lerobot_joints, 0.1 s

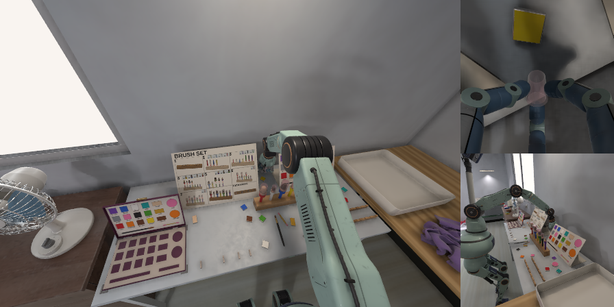R joints 11 54 67 -5 35 -29, 657 -155 19, 24 -13 -96, 91 38 17, 18, tips 0 -17 146, 15 9 146, -14 8 146. Torso joints 255. Base. Camera 56 193 730, 73 -15 -67, -20 -98 0
{"j1.pos": 11.0, "j2.pos": 54.4, "j3.pos": 66.7, "j4.pos": -5.4, "j5.pos": 35.5, "j6.pos": -28.6, "grip.pos": 13, "thumb_x.pos": 0.0, "thumb_y.pos": -17.5, "thumb_z.pos": 146.1, "index_x.pos": 14.8, "index_y.pos": 8.8, "index_z.pos": 145.8, "middle_x.pos": -14.1, "middle_y.pos": 7.9, "middle_z.pos": 145.7, "t1.pos": 255.0, "forward.pos": 0.0, "left.pos": 0.0, "turn_left.pos": 0.0}

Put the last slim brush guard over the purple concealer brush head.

{"j1.pos": 11.0, "j2.pos": 54.1, "j3.pos": 66.9, "j4.pos": -5.3, "j5.pos": 35.6, "j6.pos": -28.7, "grip.pos": 2, "thumb_x.pos": 0.0, "thumb_y.pos": -8.0, "thumb_z.pos": 141.9, "index_x.pos": 2.9, "index_y.pos": 1.4, "index_z.pos": 139.2, "middle_x.pos": -3.1, "middle_y.pos": 1.9, "middle_z.pos": 139.7, "t1.pos": 255.0, "forward.pos": 0.0, "left.pos": 0.0, "turn_left.pos": 0.0}
